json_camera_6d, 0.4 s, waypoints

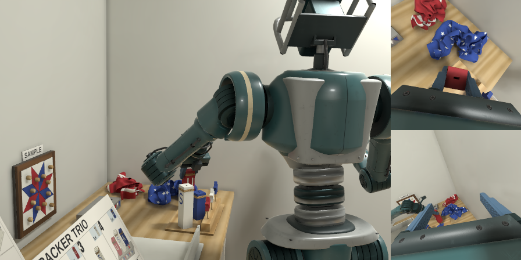R 353 -52 1676, -91 -3 41, 42 -4 91, 110. L -30 175 1616, -26 71 65, 91 -4 41, 38. Base. Camera 582, 3 -99 -17
{"right": {"position": [0.353, -0.052, 1.676], "rotation": [0.008, -0.999, -0.048, 0.416, -0.040, 0.909], "gripper": 0.110}, "left": {"position": [-0.030, 0.175, 1.616], "rotation": [-0.316, -0.703, 0.637, 0.912, -0.041, 0.408], "gripper": 0.038}, "base": [0.000, 0.000, 0.000]}

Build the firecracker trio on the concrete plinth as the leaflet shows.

{"right": {"position": [0.353, -0.052, 1.676], "rotation": [0.008, -0.999, -0.048, 0.416, -0.040, 0.909], "gripper": 0.110}, "left": {"position": [-0.151, 0.151, 1.556], "rotation": [-0.555, -0.703, 0.444, 0.711, -0.125, 0.692], "gripper": 0.029}, "base": [0.000, 0.000, 0.000]}
